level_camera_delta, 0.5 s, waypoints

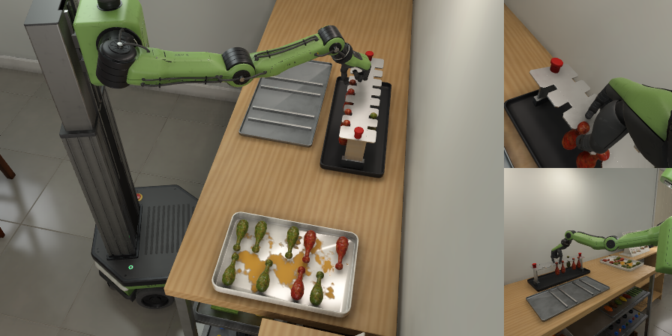R 321 1049 1332, 0 99 10, 98 -2 21, 18, tips 15 23 124, 15 70 126, 6 43 74, -10 40 66. Base. Camera 1200, -1 74 67, 100 1 0

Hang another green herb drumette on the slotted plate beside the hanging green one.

R513457423495510500499t500501500i500500500m500500500r500500500 B500500500
